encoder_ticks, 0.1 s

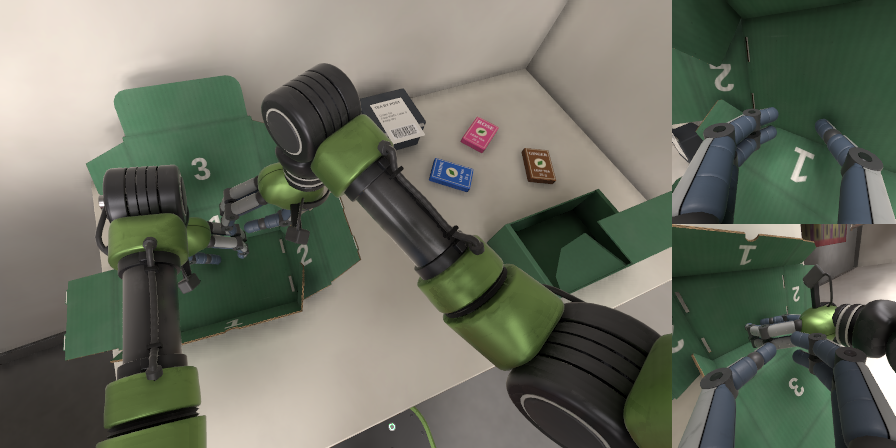R joints -30 16 90 1 -102 -55, 514 117 163, 8 68 -73, 3 73 68, 16, tips 0 -17 146, 12 16 146, -12 16 147. L joints -2 7 85 -9 -87 -88, 531 153 47, 8 -52 -85, 6 86 -51, 43, tips 0 45 150, 12 -15 147, -12 -15 147. Torso joints 706. Base. Camera 245 84 636, 44 -19 -88, -28 -96 6
1709,2229,3073,2062,882,1418,16,0,-17,146,12,16,146,-12,16,147,2027,2126,3018,1943,1064,1047,43,0,45,150,12,-15,147,-12,-15,147,706,0,0,2048

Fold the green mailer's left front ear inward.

1707,2229,3071,2059,884,1418,16,0,-17,146,12,16,147,-12,16,146,2027,2126,3018,1945,1065,1046,21,0,21,147,12,-15,147,-12,-15,147,706,0,0,2048
